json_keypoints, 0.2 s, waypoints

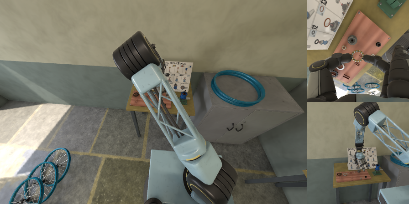R 724 215 117, 5 -6 -100, -85 -52 -1, 31, tips 0 -29 158, 30 109 170, 0 25 160, -30 101 173. Camera 14 210 867, 61 5 -79, 8 -100 0
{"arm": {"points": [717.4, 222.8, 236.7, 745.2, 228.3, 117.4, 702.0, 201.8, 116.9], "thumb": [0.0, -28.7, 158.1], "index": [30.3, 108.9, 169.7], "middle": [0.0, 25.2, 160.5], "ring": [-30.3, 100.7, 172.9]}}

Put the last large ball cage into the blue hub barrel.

{"arm": {"points": [710.7, 167.0, 260.3, 731.7, 172.1, 140.9, 704.4, 148.8, 140.5], "thumb": [0.0, -25.7, 156.9], "index": [30.3, 111.0, 168.8], "middle": [0.0, 19.5, 158.4], "ring": [-30.3, 100.6, 173.0]}}
